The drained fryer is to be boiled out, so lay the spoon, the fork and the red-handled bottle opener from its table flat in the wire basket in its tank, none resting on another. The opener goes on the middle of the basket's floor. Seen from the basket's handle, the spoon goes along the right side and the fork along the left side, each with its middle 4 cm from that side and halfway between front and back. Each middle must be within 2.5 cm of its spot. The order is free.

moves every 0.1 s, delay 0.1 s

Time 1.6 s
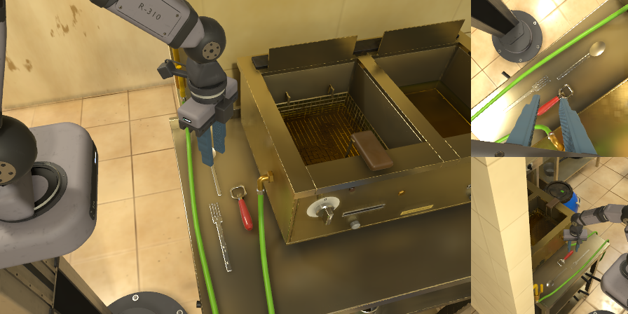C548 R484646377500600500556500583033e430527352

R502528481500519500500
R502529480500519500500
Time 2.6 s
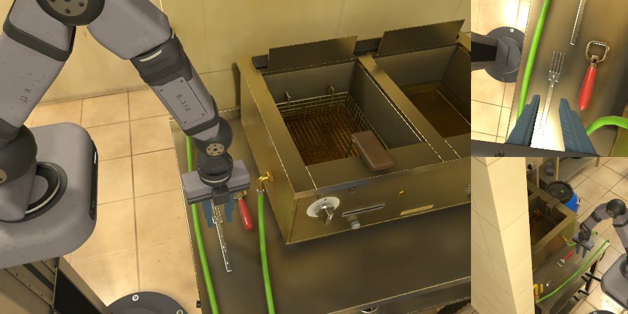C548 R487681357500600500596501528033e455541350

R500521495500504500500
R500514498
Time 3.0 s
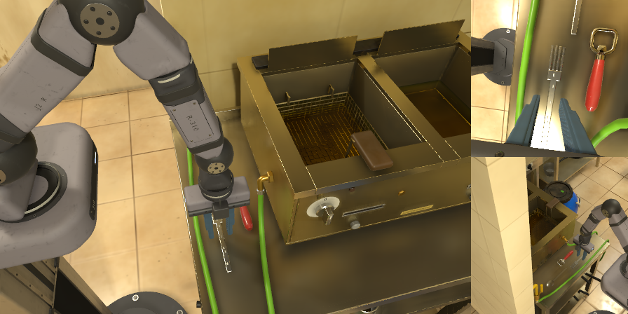C548 R487688356499600500597501525033e460545350

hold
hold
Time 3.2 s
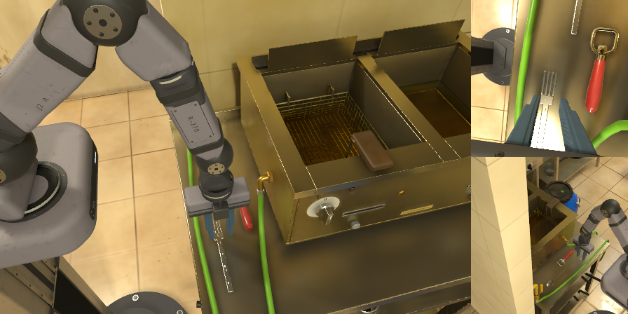C548 R487688356499600500597501525033e460546351

R500499499
R502498496
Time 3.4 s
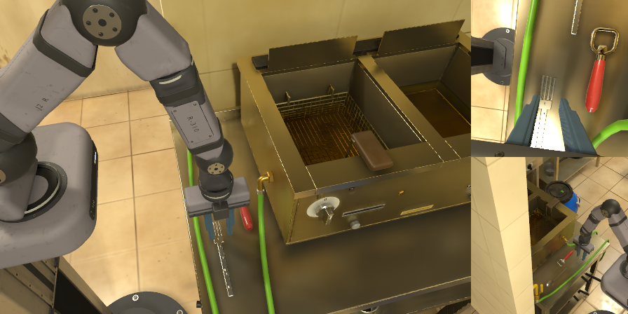C548 R487688356500600500597500525033e460546351

R504497491
R506497484
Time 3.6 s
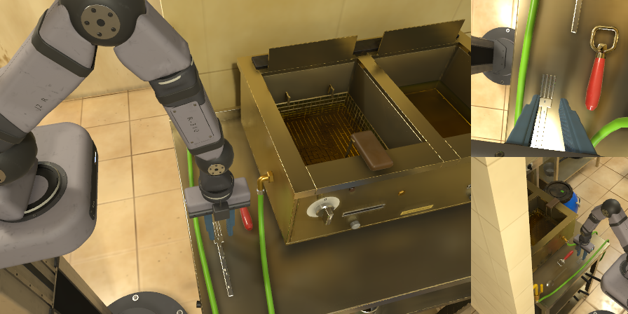C548 R487688354500600500597501525033e460546350

R506497479500501500500
R502500479
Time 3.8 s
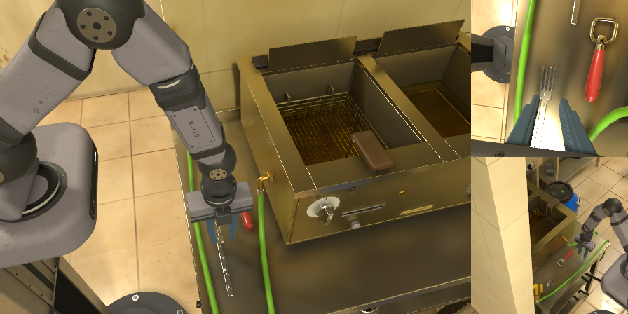C548 R489687349500600500597500524033e461545346

R499503483
R497504488
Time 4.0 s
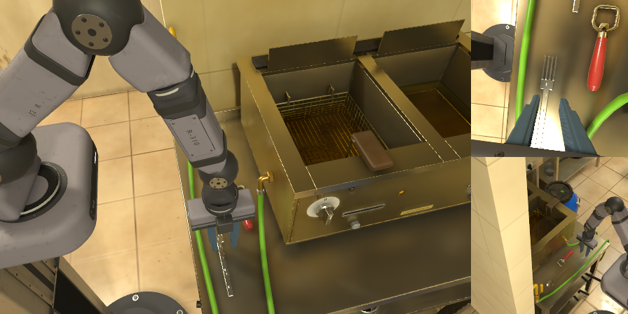C548 R489687346499600500597500524033e461545345

R497503493
R498501497
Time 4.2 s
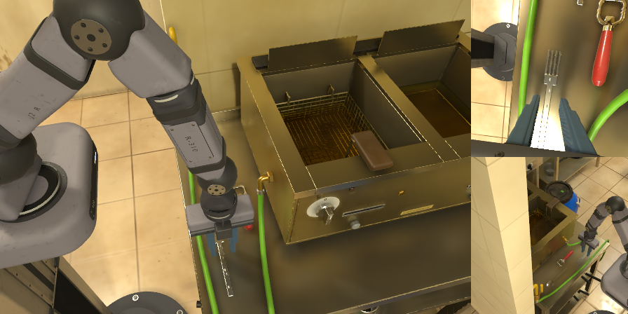C548 R488688344499600500597501524033e461546343

hold
hold
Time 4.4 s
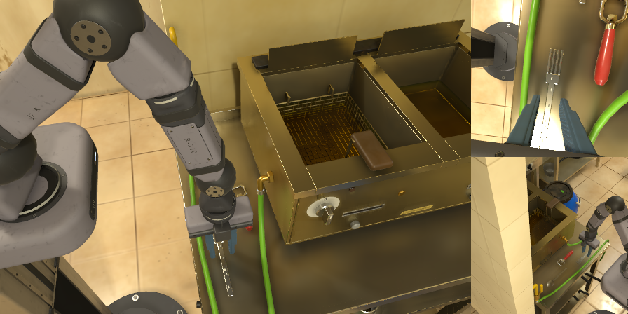C548 R488688344499600500597500524033e461546343

hold
R500501500
R500503500
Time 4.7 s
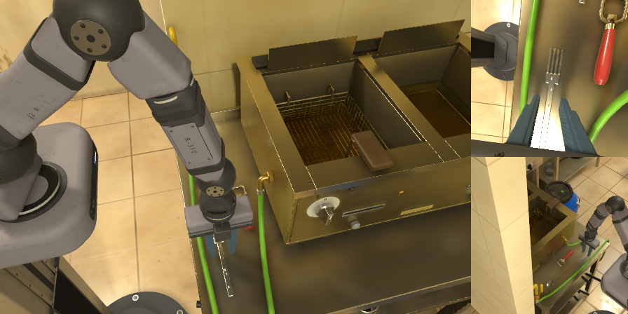C548 R488688344499600500597501524033e461546343

R501504499
R501504499
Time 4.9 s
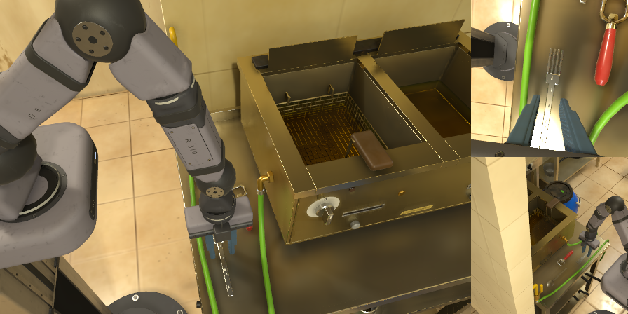C548 R488689344499600500597501524033e462546343

R500504500
R499505500
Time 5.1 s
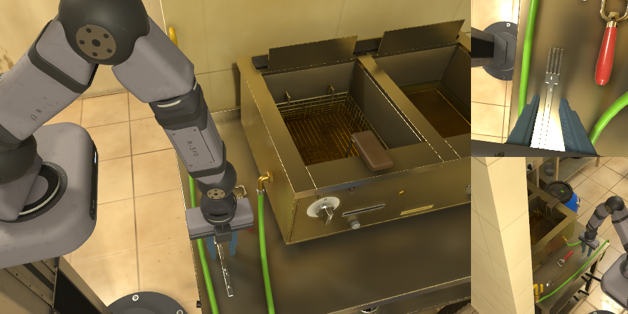C548 R488690343499600500597501524033e462547342

R500505500
R500504500
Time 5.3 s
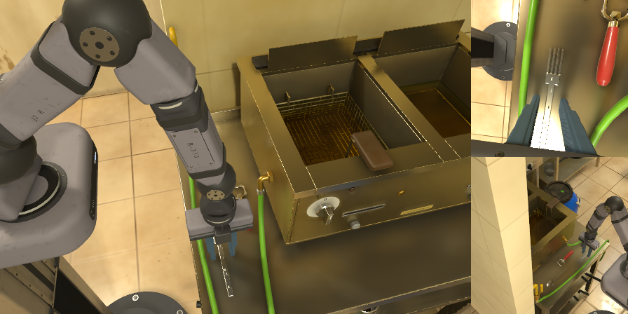C548 R488691343499600500597501524033e463548342

R500503500
R500503500
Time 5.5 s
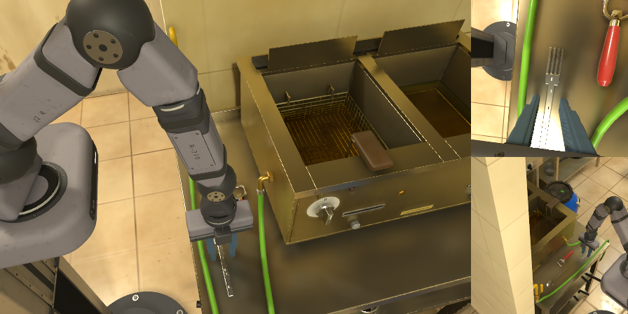C548 R488692343499600500597501524033e464549342

R500503500
R500502500
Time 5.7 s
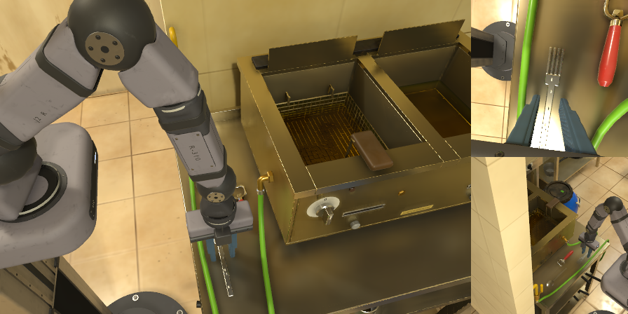C548 R488692343500600500597500524033e464549343

R500502500
R500500500
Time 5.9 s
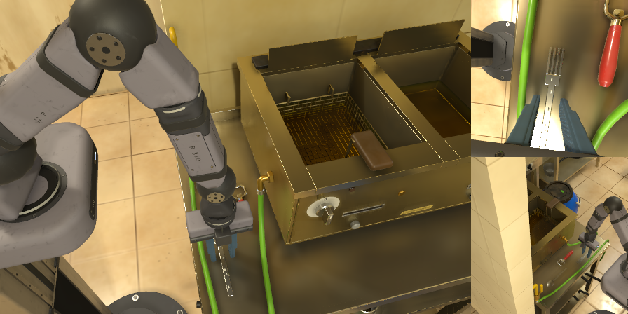C548 R488692343500600500597500524033e464549343

hold
hold
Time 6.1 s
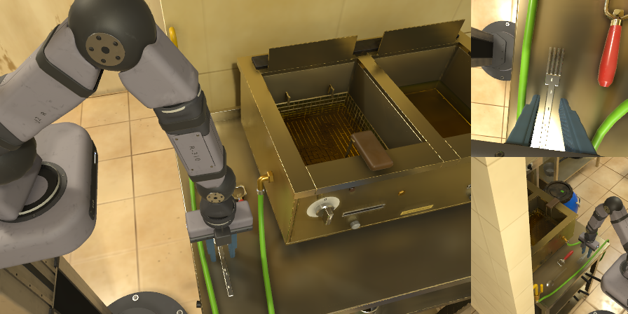C548 R488692343500600500597500524033e464549343

hold
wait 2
R500500500500500500467
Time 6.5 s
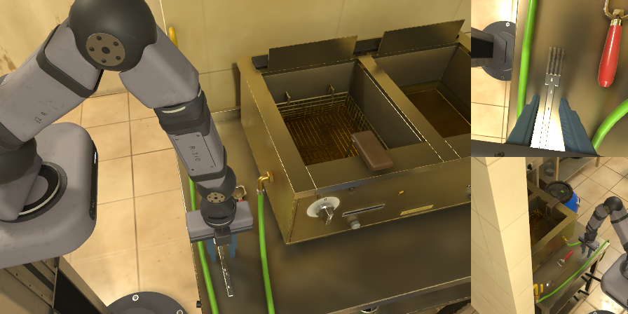C548 R488692343500600500597500524033e464549343

hold
hold
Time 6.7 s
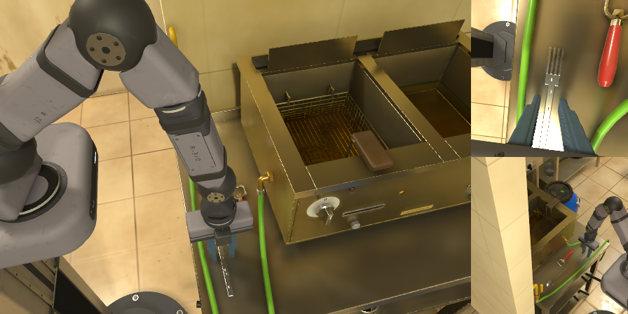C548 R488692343500600500597500524015e464549343

hold
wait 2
R500495500
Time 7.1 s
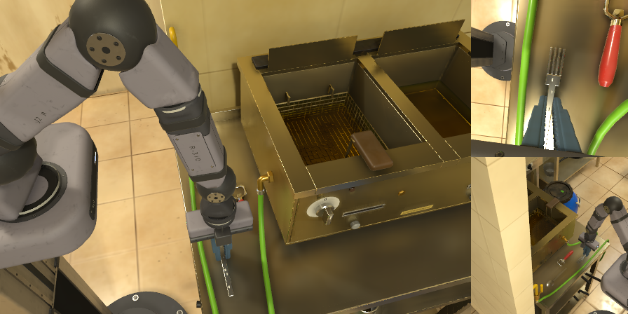C548 R488692343500600500597500524011e464549343

R500488500
R501479501
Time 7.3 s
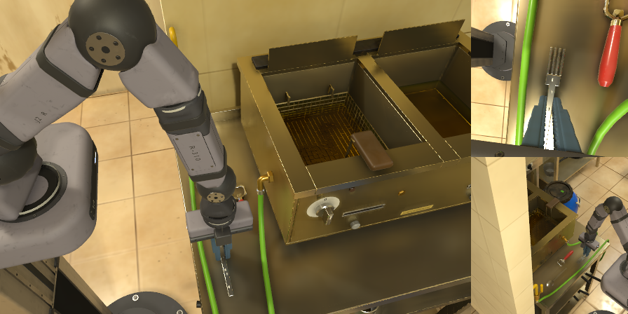C548 R488692343500600500597500524011e464549343

R502471503
R504461506
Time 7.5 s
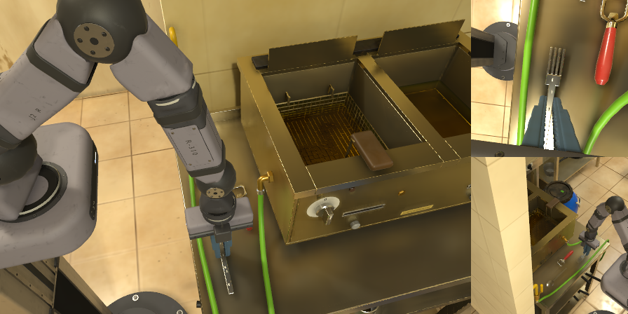C548 R488688343500600500597500524011e461545342

R505455508
R507452511
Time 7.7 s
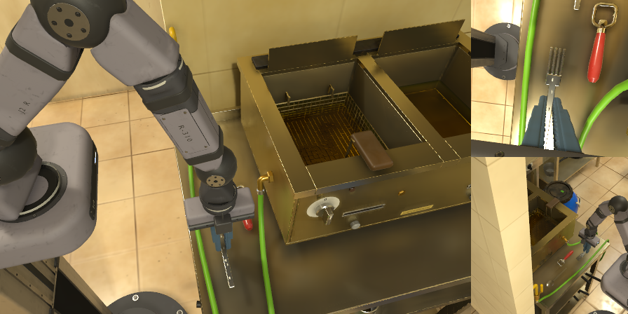C548 R489679345500600500597500524011e455540343

R509451514
R511451517
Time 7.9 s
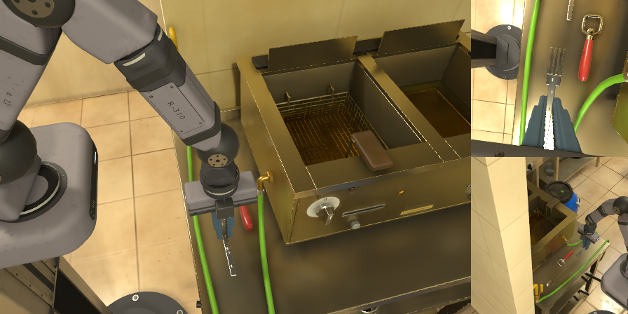C548 R490669347500600500597500524011e448535344

R512452518
R513453519500499501500
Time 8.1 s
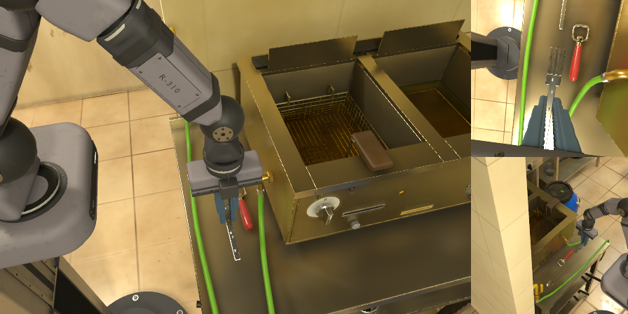C548 R493658350500600499597500524011e442531345

R514454520
R516455521501500501500
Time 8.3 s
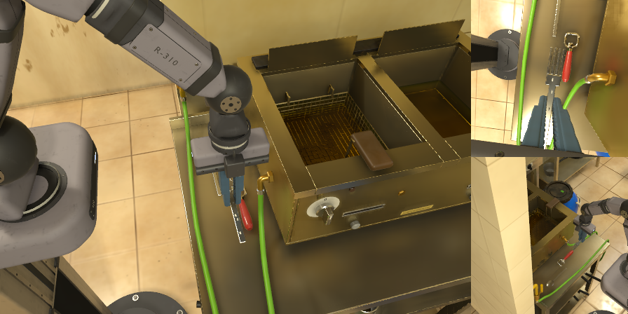C548 R495648354500600499597500524011e437529345

R519456523
R522459525500500501500
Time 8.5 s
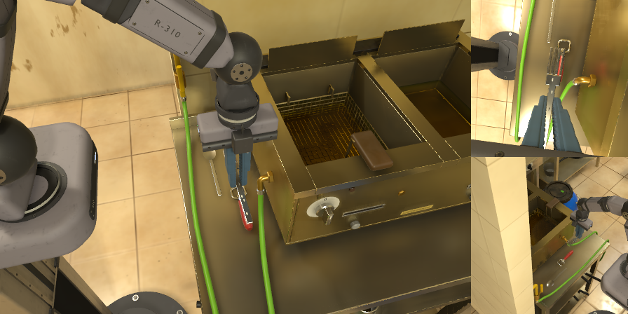C548 R498638359499600499597501524011e435528346

R524463527
R529470529500500501500
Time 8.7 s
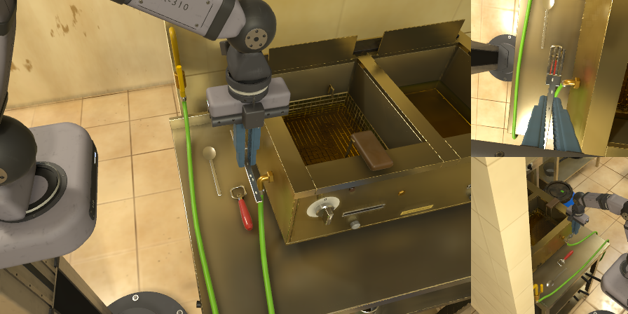C548 R503629364499600499597501524011e436528348

R534476530
R538487531
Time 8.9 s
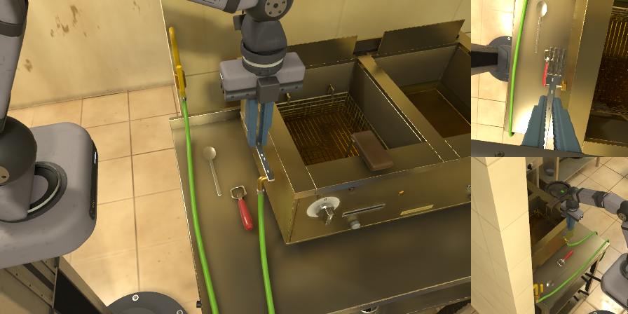C548 R509622370498600499597502524011e440530350

R540498533500500500500
R539512532
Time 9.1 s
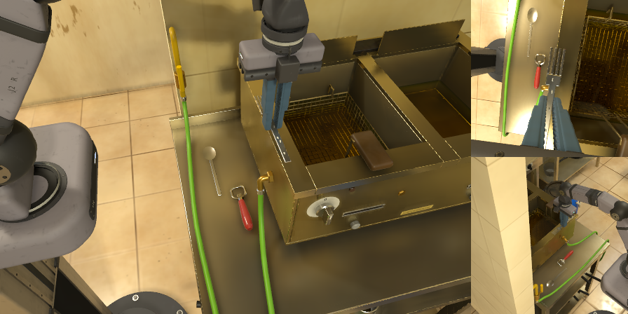C548 R516618377497600499597503524011e447535354

R537523531500500500500
R531533527
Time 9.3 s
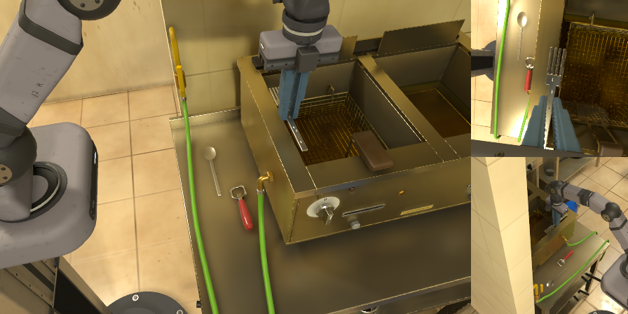C548 R526621386497600498597504524011e460549361

R524541523501500500500
R518546519
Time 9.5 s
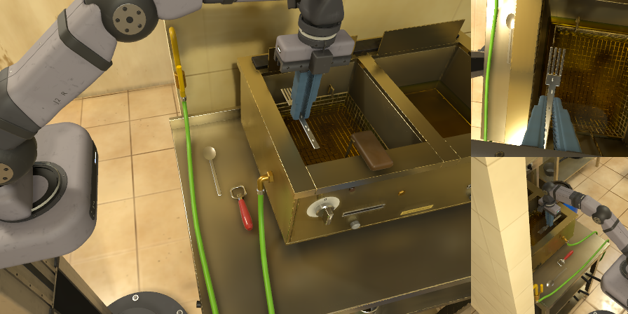C548 R531626390496600498597504524011e463554363

R514549515
R510549512
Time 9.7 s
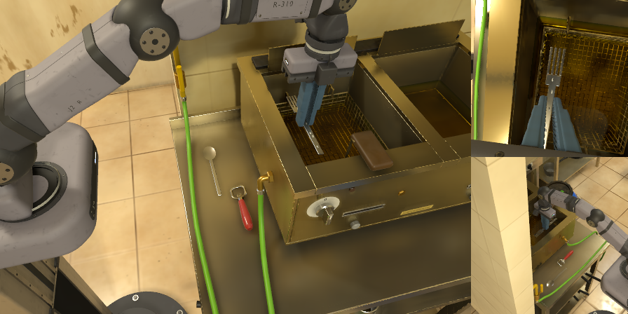C548 R535636394495600499597505524011e468563366

R507547509500499500500
R504542506
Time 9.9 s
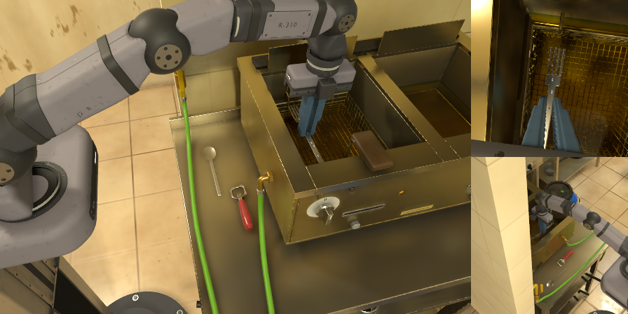C548 R537647397496600499597505524011e470570368

R502537503
R501530501
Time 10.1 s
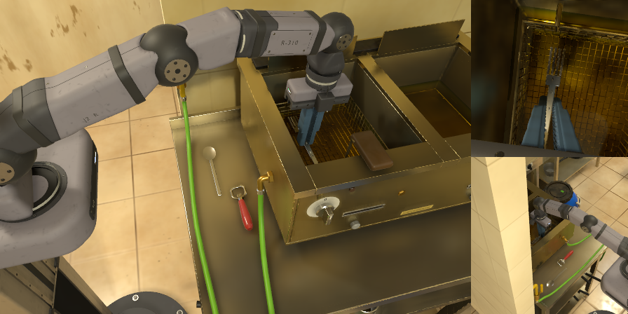C548 R538656399495600498597505525011e472576369

R501524500
R501517500
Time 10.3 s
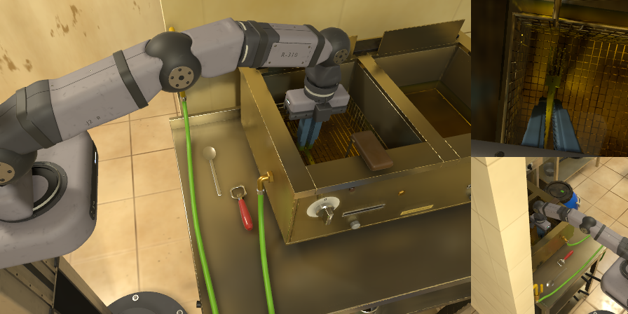C548 R538663399495600499597505525011e473579370

R500510500
R499505500
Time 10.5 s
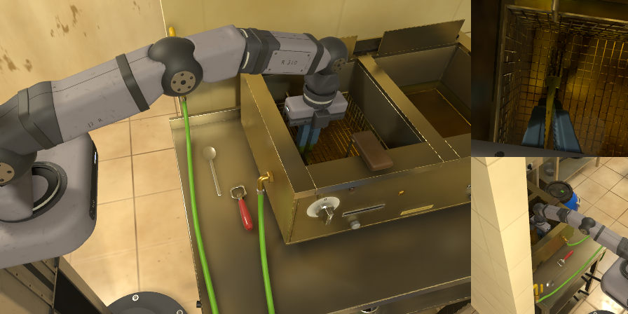C548 R538667399495600499597505525011e473581370

hold
R500500500
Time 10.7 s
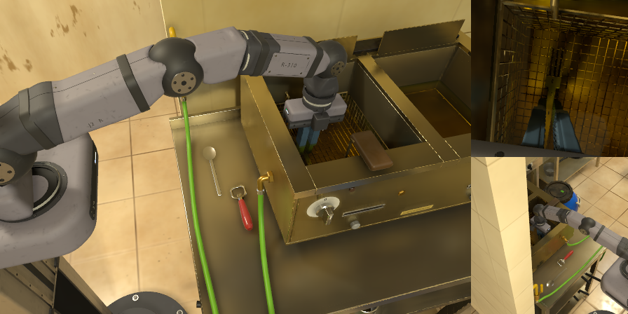C548 R538668399496600499597505525011e473581370

hold
hold
